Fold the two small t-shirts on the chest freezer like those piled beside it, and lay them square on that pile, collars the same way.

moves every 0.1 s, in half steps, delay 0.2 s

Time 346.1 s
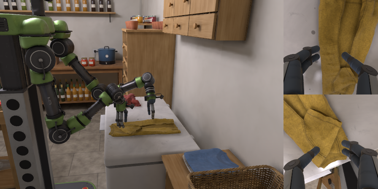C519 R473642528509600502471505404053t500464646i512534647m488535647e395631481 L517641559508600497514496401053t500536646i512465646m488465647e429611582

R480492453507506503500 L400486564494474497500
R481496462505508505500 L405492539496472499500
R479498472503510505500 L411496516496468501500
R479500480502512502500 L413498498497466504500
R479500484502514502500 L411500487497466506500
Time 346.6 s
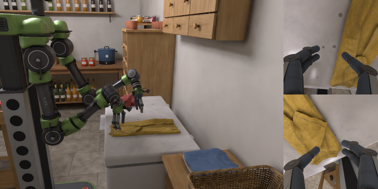C519 R469640518506600507466509407053t500464646i512534647m488535647e389632478 L495638573511599494534491407053t500536646i512465646m488465647e407625588

R479500484500514502500 L410500481497464506500
R478502486500514502500 L408502478497464506500
R478502488500514502500 L411502475497464506500
R478504490500514502500 L415502474497466506500
R480504490500514502500 L422502473497466506500
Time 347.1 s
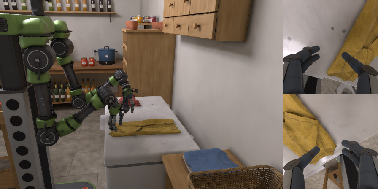C519 R465641515505600507457509410053t500464646i512534647m488535647e384632477 L479638570509599495555490417053t500536646i512465646m488465647e392629587

R479504492500514502500 L428502474497468506500
R481504494500512502500 L436502473497468504500
R482504497500512502500 L444504475499470504500
R484506497 L452506476499478504500
R486508499 L458510476
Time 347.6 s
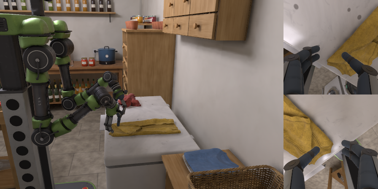C519 R462642514504600507449508415053t500464646i512534647m488535647e379631475 L464639564507600495573491433053t500536646i512465646m488465647e376631586

R487510502 L462514472
R487512504 L469516472
R487512506 L473520472
R489512506 L475522471
R490512508 L479522472
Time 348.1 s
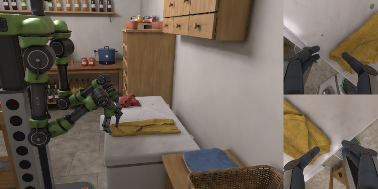C519 R459644514504600507446508416053t500464646i512534647m488535647e374631474 L456642558506600495578492438053t500536646i512465646m488465647e366631588

R490512508 L483522474
R490512508 L484520477
R493512507 L488518479
L491512484
hold
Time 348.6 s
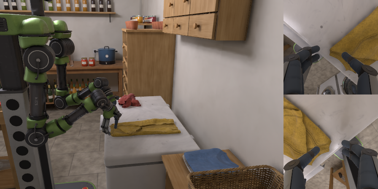C519 R457646515504600507447508416053t500464646i512534647m488535647e372630473 L452646553506600495578492438053t500536646i512465646m488465647e362631589

hold
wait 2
R498504500 L500504500
R500508500 L500508500
R502514500 L502514500
R504518501 L502518500
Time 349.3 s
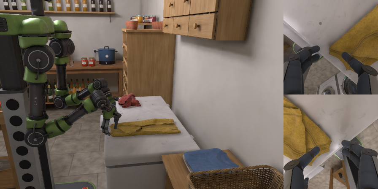C519 R457648516504600507447508416053t500464646i512534647m488535647e371630472 L452648552506600495578492438053t500536646i512465646m488465647e361631590

R504520501 L504520501
R504522499 L504522501
R504522499 L504522501
R504520499 L504522501
R504518501 L504518499
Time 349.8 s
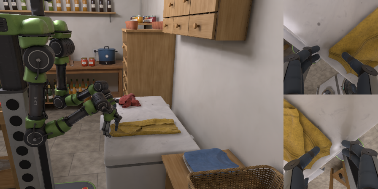C519 R458652516504600507446508416053t500464646i512534647m488535647e371630472 L453652552506600495578492438053t500536646i512465646m488465647e360631590

R502516500 L502514500
hold
R500504500 L500504500
hold
Ri500501500
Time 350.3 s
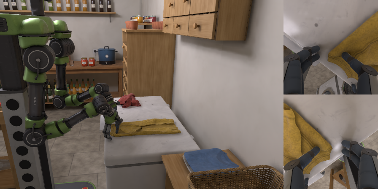C519 R459655516504600507446508416053t500464646i512534647m488535647e370630472 L454655552506600495578492438053t500536646i512465646m488465647e360631590

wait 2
R503502507502500498500t500505500i500495500m500495500 L505500495498500498500t500495500i500505500m500505500
R506502511505500497500 L510502492497500495500
R508502514t500505500 L510502490t500495500m500505500
R506502511505500497500t500505500i500495500m500495500 L508502491497500495500t500495500i500505500m500505500
R504502509505500497500t500505500i500495500m500495500 L507502493497500495500t500495500i500505500m500505500
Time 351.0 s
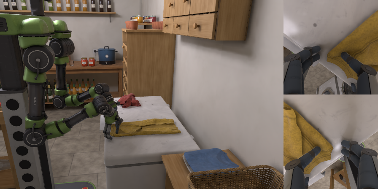C519 R460655517505600507446509416047t500468646i512532647m488532647e371630472 L455655551507600494578491438046t500532646i512469646m488468647e360631590

R504502509505500497500t500505500i500495500m500495500 L507502495497500495500t500495500i500505500m500505500
R503502507505500497500t500505500i500495500m500495500 L505502495497500495500t500495500i500505500m500505500
R503502507507500495500t500505500i500495500m500495500 L505502495497500495500t500495500i500505500m500505500
R503502507507500495500t500505500i500495500m500495500 L505502495495500493500t500495500i500505500m500505500
R503502507507500495500t500505500i500495500m500495500 L505502497495500493500t500495500i500505500m500505500
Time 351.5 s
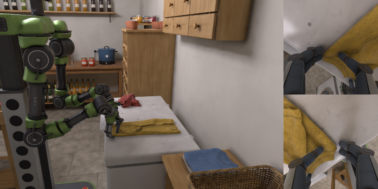C519 R461655518507599510447512416034t500475646i512526646m488526646e371630472 L456655550509599492578488438033t500525646i512476646m488473647e360631590

R503502507509500496500t500505500i500496500m500496500 L505502497493500493500t500495500i500505500m500505500
R505502507509500494500t500505500i500496500m500496500 L505502495494500491500t500495500i500505500m500505500
R505502507509500494500t500505500i500496500m500496500 L505502497492500490500t500495500i500505500m500504500
R503502507509500494500t500505500i500496501m500496501 L503502496494500491500t500495500i500505500m500504500
R501502504507500495500t500505500i500496501m500496501 L502502498495500493500t500495500i500505500m500504501
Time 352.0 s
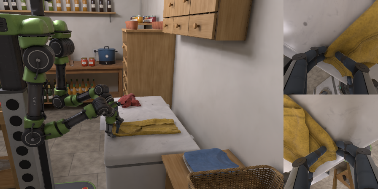C519 R462655520510598515447518417020t500483646i512520646m488519646e369630472 L458655549514598488577481439019t500517646i512483646m488480646e358631591

R500502502505500497500t500505500i500496501m500496501 Lt500495500i500505500
Rt500505500i500495500m500495500 Lt500495500i500505500m500504501
Rt500505500i500495500m500495500 Lt500495500i500505500m500505500
Rt500505500i500495500m500495500 Lt500494500i500505500m500505500
Rt500506500i500495500m500495500 Lt500494500i500505500m500505500
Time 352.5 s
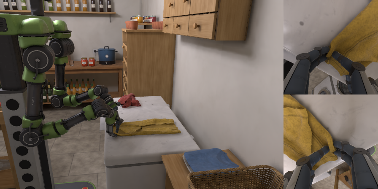C519 R462655520512597519448523418007t500490646i512514647m488513647e367629471 L458655548518597486576477439006t500510646i512489647m488486647e356630591

Rt500506500i500495500m500495500 Lt500494499i500506500m500505500
Rt500503499i500494500m500494500 Lt500498499i500507499m500506500
Rt500502498i500494499m500494499 Li500508499m500506500
Rt500502498i500493499m500493499 Lm500507499
Ri500493499m500492499 Lm500507499
Rt500503499i500493499 Li500503498m500508499
Rt500508497i500494497m500494497 Lt500485493i500512494m500510495
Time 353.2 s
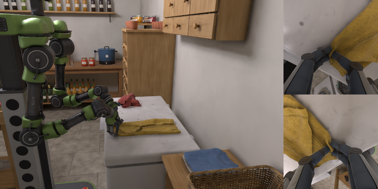C519 R462655520512597519448523418000t500491647i512507648m488506648e367629471 L458655548518597486576477439000t500511647i512495648m488492648e356630591

Rt500520491i500486493m500486493 Lt500475487i500520490m500517491
Rt500529483i500479488m500479487 L500500500t500468480i500526486m500523486
R500496500500500498500t500531480i500476486m500476486 L500496500
R500490500t500530481i500476487 L500490502500500498500
R502484500501502496500m500477487 L502484502499500496500
R504480499503502496500 L504480503
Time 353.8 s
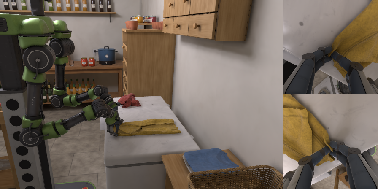C519 R462655521513597519448523418000t500492646i512506647m488503647e367629471 L458655548518597486576477439000t500508646i512495648m488497646e356630591

R504476499503502496500 L504476503499500494500
R504474499503502494500 L504474501
R504474499501504494500 L504474503501500494500m500520489
R504474499501504494500 L504474501501500494500
R504478501 L504476503
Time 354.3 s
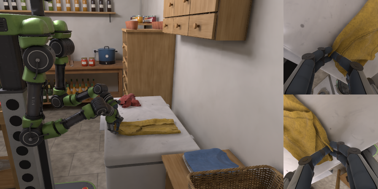C519 R463651520515597520447525419000t500492646i512505647m488503647e367629472 L459651549521597485575474440000t500508646i512495648m488497646e356630591

R504480501501502496500 L504480501499500496500
hold
L500494500
hold
R498498500
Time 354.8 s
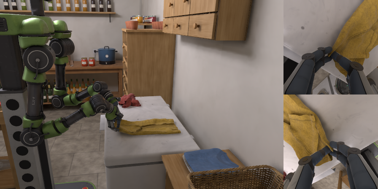C519 R465647520519596521447528420000t500492646i512505647m488503647e368629472 L460647549524596485575472440000t500508646i512495648m488497646e357630591

hold
hold
R502488500500500498500 L502488500500500498500
R506478501501500496500 L506476501501500496500
R512468502 L512466502501500494500
R514462503501500494500 L514462503501500494500
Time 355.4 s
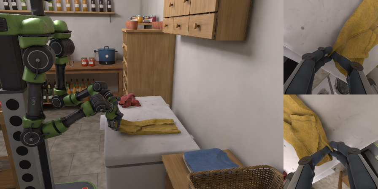C519 R465646520519596521447528420000t500492646i512505647m488503647e368629472 L461646549524596485575472440000t500508646i512495648m488497646e357630591

R518456503501500494500 L518458503501500494500
R522454502502500492500 L522454504502500492500
R526452503502500492500 L526452505502500492500
R530450504502500490500 L529450506502500492500
R532450504 L533450506502500492500
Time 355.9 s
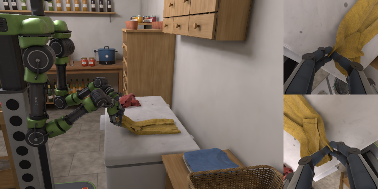C519 R469638521523595522448531420000t500492646i512505647m488503647e372630473 L464638550529595486573469439000t500508646i512495648m488497646e362631589

R538448505501502494500 L538448505
R542448506501502494500 L542448506501498494500
R548448507 L548448507
R551450508501502496500 L551450508501498496500
R555452509501502496500 L555452509501498496500t500471482
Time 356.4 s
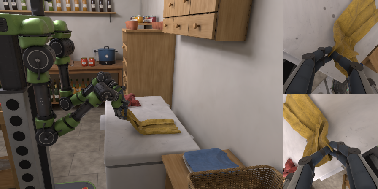C519 R477627522528593522449534421000t500492646i512505647m488503647e383632476 L472628551533593487572466439000t500508646i512495648m488497646e372632587

R559458509 L557458509
R561462510500504500500 L561462510498496498500
R563466512500506502500 L563466510498494502500
R563470512499508504500 L565470512497492504500
R565474512501508506500 L565474512499492506500
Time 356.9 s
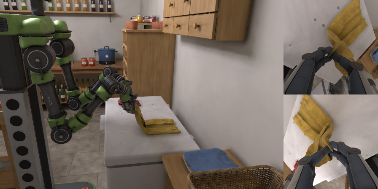C519 R490618524529593522447535422000t500492646i512505647m488503647e403630482 L486618553535593487573465441000t500508646i512495648m488497646e390630583

R565478510501508506500 L565478512498492508500
R563484510501506506500 L563484510498492508500
R559490509499506506500 L559490509499494506500
R555494509499506506500 L555496509499494506500
R551498508499506506500 L551498508499496504500
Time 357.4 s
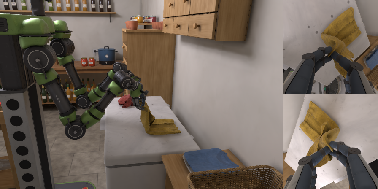C519 R502614526526594521442532425000t500492646i512505647m488503647e415627485 L498615555531594488577468445000t500508646i512495648m488497646e403626582

R548500507499504506500 L549500507499496504500
R546504507499504504500 L546502507499496504500
R540504506499504504500 L539504508499496504500
R534504504 L533506506499496504500
R522502504500502502500 L522504504
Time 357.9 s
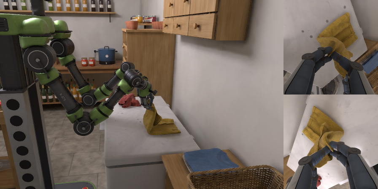C519 R513615528522596519439529427000t500492646i512505647m488503647e425623487 L509615557527595488580471448000t500508646i512495648m488497646e413622581

hold
hold
hold
hold
R498500500
hold
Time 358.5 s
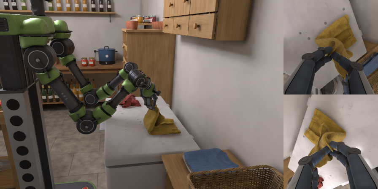C519 R517615529521596519437528427000t500492646i512505647m488503647e429621488 L513616557526596488581472449000t500508646i512495648m488497646e416620581

hold
hold
R506502501499502504500 L506502501499500504500
R516506503501502506500 L516506503498498508500
R528512505500504510500 L528512505498496510500
R534516504498506512500 L534518504498494512500
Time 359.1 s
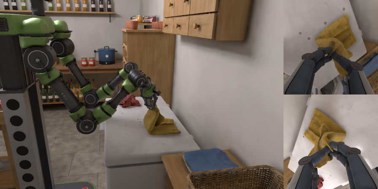C519 R518616529520596518436527428000t500492646i512505647m488503647e430621488 L514616558524596488582473450000t500508646i512495648m488497646e417619581

R536520505497508514500 L536522505497494514500
R538524505497508516500 L538524505497492516500
R540528506497508516500 L539526508499492516500
R542530506497508518500 L542530506499492518500
R542534506497508518500 L542536506499492518500
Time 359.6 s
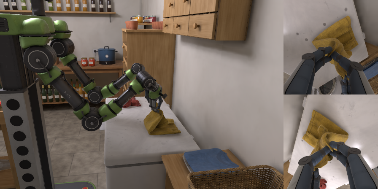C519 R525620530512598516431520430000t500492646i512505647m488503647e435617490 L521620559516598487586480453000t500508646i512495648m488497646e423616581

R542538506496508520500 L542538506498492520500
R540542506496508520500 L539542508498492520500
R537544507496508520500 L537544507498492520500
R535546507495508517500 L536546505499492518500
R531546506495508517500 L532546504499492518500
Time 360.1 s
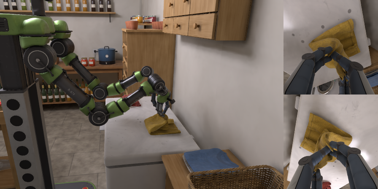C519 R534628531499599514425508434000t500492646i512505647m488503647e444611492 L529628560503599487591492458000t500508646i512495648m488497646e432609581

R528544505495506515500 L528544505499494516500
R524542503497506514500 L526542505499494514500
R522540504498504512500 L522540504500496512500
R518538503498504510500 L518538503500496510500
R514534503497502507500 L514534503500498508500
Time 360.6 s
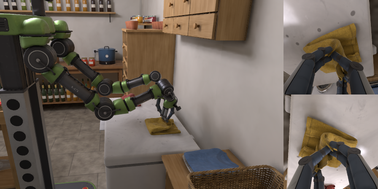C519 R540638532487599511422497437000t500492646i512505647m488503647e451604494 L536638561491599486593504463000t500508646i512495648m488497646e439602581

R510528502497502506500 L510528502499498506500
R504518501 L504518501499498504500
R502508500500502502500 L502508500
hold
hold
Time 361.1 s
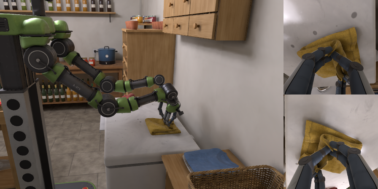C519 R543644532482598509421491439000t500492646i512505647m488503647e455600495 L539644561485598485593509465000t500508646i512495648m488497646e444597582

hold
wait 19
R500500500 L500500500
R504502501498498500500 L504500501502500500500
R508502502 L508502502
R510504502 L510504502
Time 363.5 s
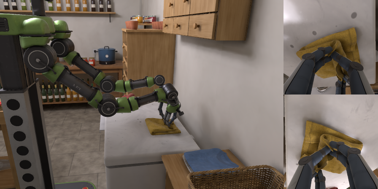C519 R543645532482598509421491439000t500492646i512505647m488503647e456599495 L539645561485598485593509465000t500508646i512495648m488497646e444596581

R510504502498500500500 L510504502502502498500
R510502502 L510502502
hold
R502500500
hold
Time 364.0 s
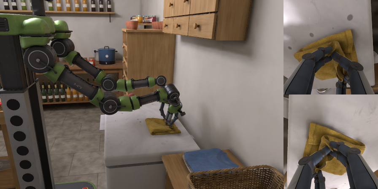C519 R546646533482598508421491439000t500492646i512505647m488503647e458597496 L542646562485598487593509464000t500508646i512495648m488497646e447594581

hold
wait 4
R498498500498500498500t500526484i500479489m500480489 Lt500474484i500522487m500517490
Rt500512492i500493495m500495495 L498498500502500498500t500488492i500508494m500503496
R498498502498498498500t500492498i500511499m500513499 Lt500508498i500489498m500486500
R498498502498498498500t500483500i500518500m500520500 L498498500504500499500t500517500i500481499m500480501
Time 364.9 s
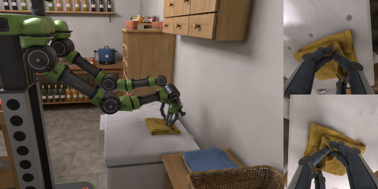C519 R546646533483598508421491439000t500492646i512506647m488503647e458597496 L542646562486598487593509464000t500508645i512495648m488497645e447594581

R498498502497498495500t500481501i500519500m500522501 L498498502505500497500t500520502i500480500m500478502
Rt500487501i500513500m500514501 Lt500513501m500487501
R498498500497500495500t500496500i500505500m500505500 L500498500503502496500t500504500i500495500m500495500
R500498500497500495500 L500498500503502496500
R502498500497498493500 L502498500505502495500t500499500i500501500
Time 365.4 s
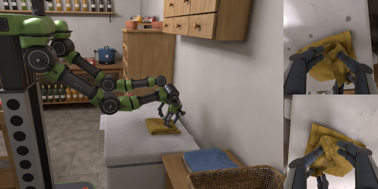C519 R546646533485599506422492438033t500474645i512525646m488525647e457598496 L542646562487599490593508464034t500526645i512475646m488475646e446594581

R506498503498498491500i500499500 L504498501505500493500
R509498504498498489500 L510500500506500491500
R515500505496500489500 L516500501506500489500
R519500506496500487500 L522500502506502489500
R523502506498500487500 L524500503506502489500
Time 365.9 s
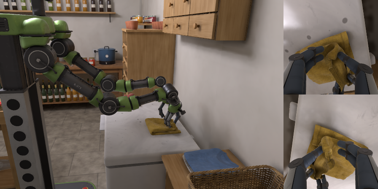C519 R548646533490599504422495438033t500475645i512524646m488524646e456598497 L544646562492599493593505464032t500525645i512476646m488476646e446595580

R526502505498500487500 L524502503504500489500
R526502505498500487500 L524502503504500489500
R524502505500500488500 L522502502504500489500
R522502504500500488500 L522500502504500489500
R518500503500500490500 L520502502504500491500
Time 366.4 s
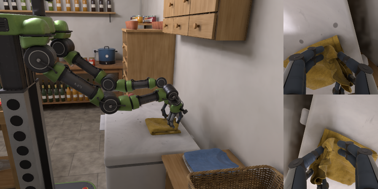C519 R553647534498600502422500438032t500475645i512524646m488524646e457597498 L549647562499600497593500463032t500525645i512476646m488476646e447593579

R516500503500500492500 L516502501502500492500
R510500502499500494500 L510500502501500494500
hold
hold
hold
